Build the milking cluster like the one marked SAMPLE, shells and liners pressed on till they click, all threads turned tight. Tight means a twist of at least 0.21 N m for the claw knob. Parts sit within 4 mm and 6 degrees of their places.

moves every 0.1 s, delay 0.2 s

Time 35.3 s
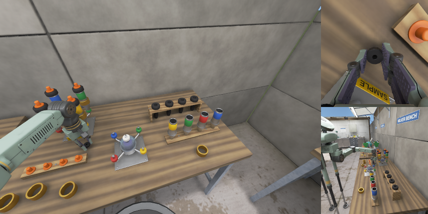C541 R405649344500600500445500416027e409579254 E483540

R513460498500487500500
R516466498500483500500
R517473498500481500500
R517479499500481499500
R518483498499481499500
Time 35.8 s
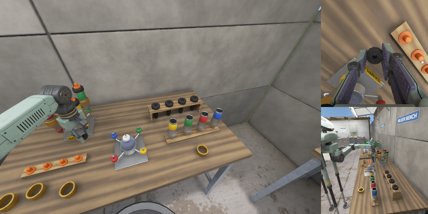C541 R410629343499600500462500408027e410568252 E483540

R518486498500481500500
R517488498500482500500
R517489497500481499500
R517490498500481499500
R517492498500481500500
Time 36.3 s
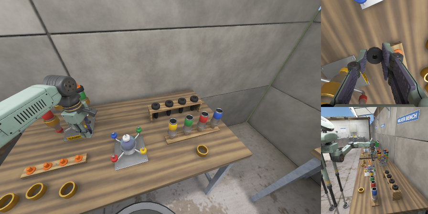C541 R419620342499600500496500400027e412561252 E483540

R518493498500481500500
R518493498500481500500
R517494498500481499500e500501501
R517495498500481499500e498506502
R517496498500481500500
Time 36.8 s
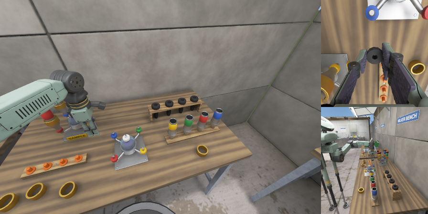C541 R428616341499600500530500405027e414555252 E483540

R517495498500482500500
R518496497500481500500e502495502
R518497498500481499500e499504504
R518497498500481499500e499504505
R517496498500481500500e501498504
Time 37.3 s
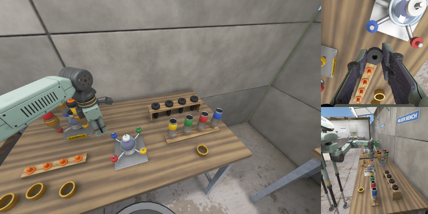C541 R437613340499600500561501420027e414554252 E483540

R517496498500481500500e502496504
R518496498500481500500e500503505
R517497498500482499500e499505506
R517498498499481499500e501498505
R517497498499481500500e502495505
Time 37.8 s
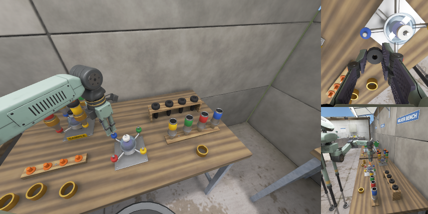C541 R447611339500600500584501446027e414555254 E483540

R518498497500481500500e500503507
R517499498500482500500e499505506
R517500498500481500500e501499506
R518500498500481500500e504492505
R516500498500484499500e502496505
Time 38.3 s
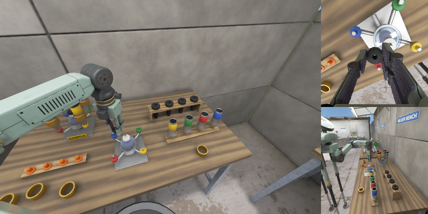C541 R456610337500600500597500478027e414556258 E483540

R512502498500487499500e499506506
R508504499500490500500e497512507
R506506499500493500500
R504505500500497500500
R501502500500499500500
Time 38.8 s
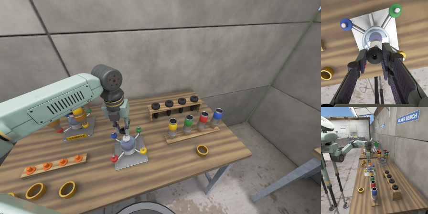C541 R463611336500600500600500505027e415556261 E483540

R500500500
hold
hold
R500504499
R500508499
R500509499
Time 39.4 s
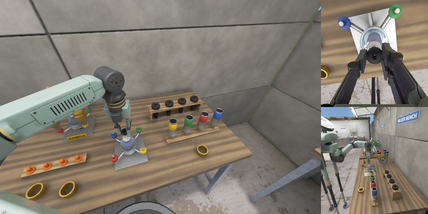C541 R464612336500600500600500508027e414557261 E483540

R500508500
R500508500
R500508500
R500510500
R500512501
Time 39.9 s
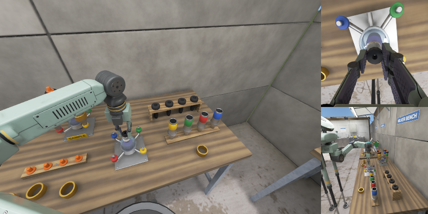C541 R464616336500600500600500508027e414558262 E483540

hold
hold
R500505501
R500498501
R500493501
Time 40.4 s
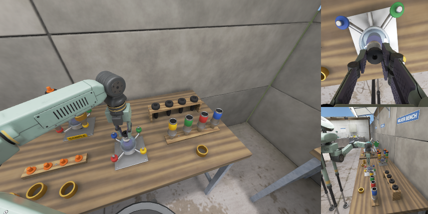C541 R464616336500600500600500508027e414558262 E483540

R500489500
R500492499
R500497500
hold
hold
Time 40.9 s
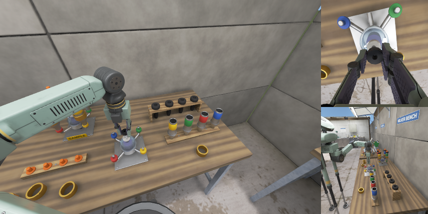C541 R464613336500600500600500508027e414557261 E483540

R499503500
R499507500
R500509500
R500509500
R500508500
R500507500
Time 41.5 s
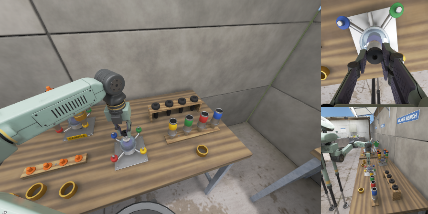C541 R464615336500600500600500508027e414558261 E483540

R500507500500500500500
R500505500
hold
hold
R501501499500513500500
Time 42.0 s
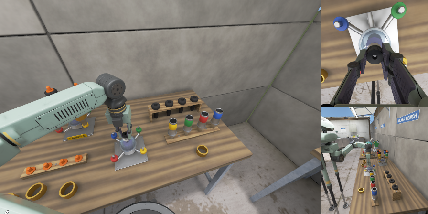C541 R464618336500600500600500508027e414559261 E483540

R501501499500527500500
R501501499500540500500
R501501499500549500500
R501502499500554500500
R501502499500554500500
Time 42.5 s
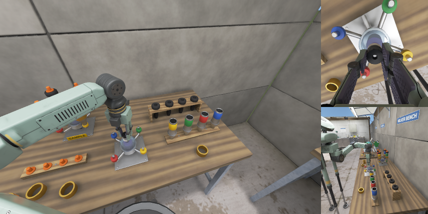C541 R464618336500600500597500475027e413562262 E483540

R501502499500554500500
R501502499500555500500
R501502499500554500500e499506501
R501502499501555500500e500499498
R500502498501554500500
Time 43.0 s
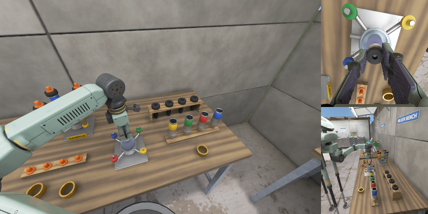C541 R464618337500600500534500406027e411571264 E483540

R500501498500554500500e500502500
R500501498500555500500e500498498
R500501498500555500500
R500501498500554501500e500500500
R500501498500554500500e500497498
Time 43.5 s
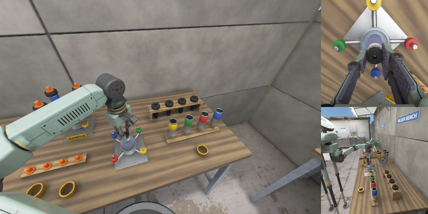C541 R464618337501600500441500419027e411571264 E483540

R500501499500555500500
R500501499500553501500
R499501499500545500500
R499501499500535500500
R499501499500520501500
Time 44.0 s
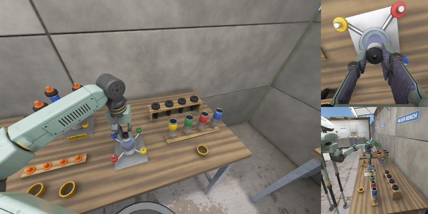C541 R464619337500600500400500503027e411573265 E483540

hold
R499501499500502500500
hold
hold
R500500500
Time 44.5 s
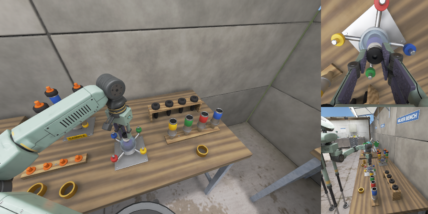C541 R464619336501600500406501535027e411576266 E483540

hold
hold
hold
R500500500500500500515
hold
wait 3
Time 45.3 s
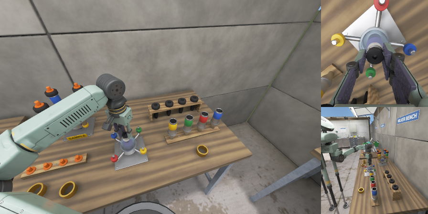C541 R464619336501600500407501536034e411576266 E483540

hold
R500500500500499500500
R499500499500489500500
R499501499500477500500
R499501499500463500500
R500501499500452500500
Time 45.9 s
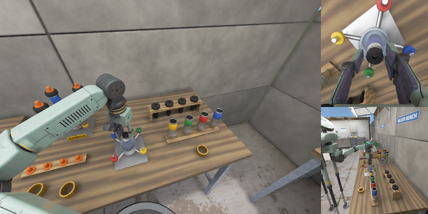C541 R464619336501600500403501526042e411576265 E483540

R500500500500447500500
R500500500500447500500
R500500500500446500500
R500500500500447499500
R500499500500446499500
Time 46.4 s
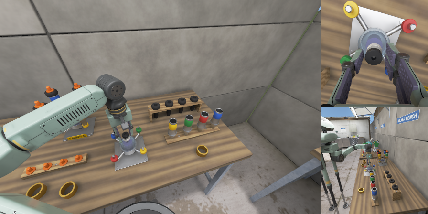C541 R464619336500600500414500449042e411569263 E483540

R500499500500446500500
R500500500500446500500
R500500500500447500500e506478495
R500500500500446500500e504484496
R500500500500447500500e501496499
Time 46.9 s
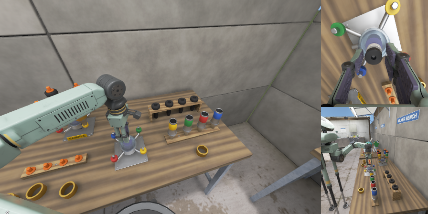C541 R464619336500600500503500400042e413560261 E483540

R500500500500447499500e501498499
R500500501500446500500e498504500
R500500500500446500500
R500500500500447500500e499503501
R500500500500447500500e499502500
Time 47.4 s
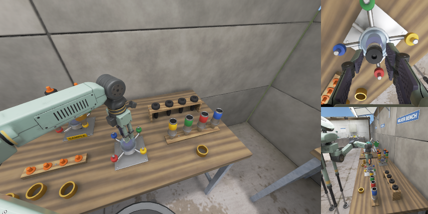C541 R464619336500600500585500447042e414557260 E483540

R500500500500446500500e500501501
R500500500500447500500e500501501
R500500500500445500500e501497499
R500500500500447500500e499503501
R500500500500447500500
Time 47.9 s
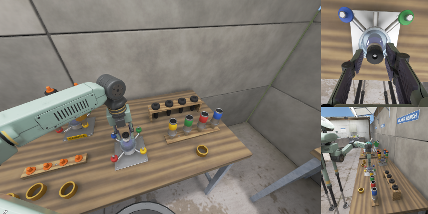C541 R464619336500600500595500532042e414557261 E483540

R500500500500447500500e499502500
R500500500500446500500e499502500
R500500500500446500500e501497499
R500500500500447500500e500500500
R500500500500453500500e500501500
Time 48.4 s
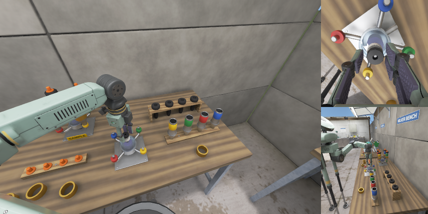C541 R464619336500600500517500598042e414557261 E483540

R500500500500463500500
R500500500500478500500
R501500500500491500500
hold
hold
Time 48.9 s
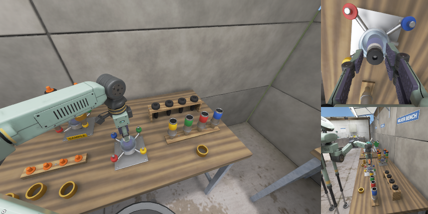C541 R464618336500600500454500589042e415554260 E483540

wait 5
R500500500500500500477
hold
hold
hold
hold
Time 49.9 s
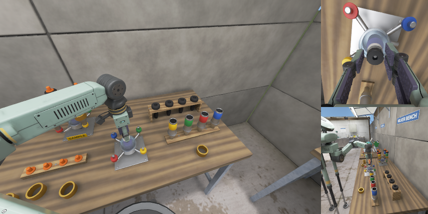C541 R464619336500600500454500589036e415554260 E483540

hold
hold
hold
R500500500500505500500
R500500500500517500500
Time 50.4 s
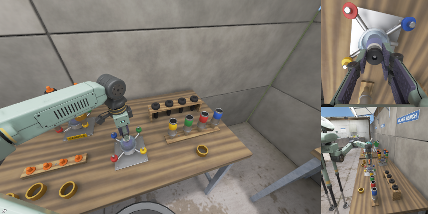C541 R464619336500600500454500589027e415554260 E483540

R500500500500530500500
R501500500500542500500e494518504
R501500499500550500500
R501500499500554500500
R500500499500554500500
